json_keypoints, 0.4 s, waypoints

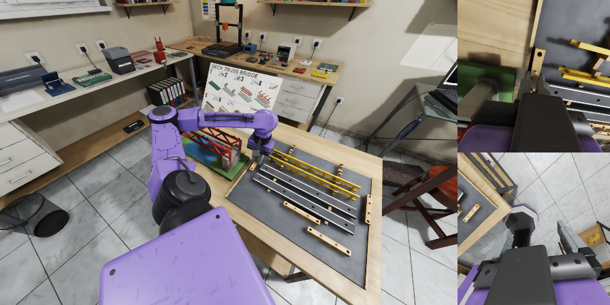R 398 -257 242, 0 0 -100, -1 -100 0, 94. L 406 400 26, 0 -1 -100, 50 -87 0, 15. Head 62 47. Camera 88 71 547, 32 60 -73, 88 -47 0
{"right": {"points": [397.5, -257.2, 361.9, 398.1, -199.8, 242.1, 397.0, -313.8, 241.7]}, "left": {"points": [405.9, 400.3, 146.0, 414.6, 384.6, 26.1, 397.3, 414.8, 25.9]}, "head": [1.083, 0.819]}

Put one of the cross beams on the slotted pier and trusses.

{"right": {"points": [397.5, -257.3, 361.9, 398.5, -199.9, 242.0, 396.6, -313.9, 241.7]}, "left": {"points": [391.0, 388.0, 187.5, 395.6, 379.5, 67.5, 385.7, 396.9, 67.5]}, "head": [1.080, 0.819]}
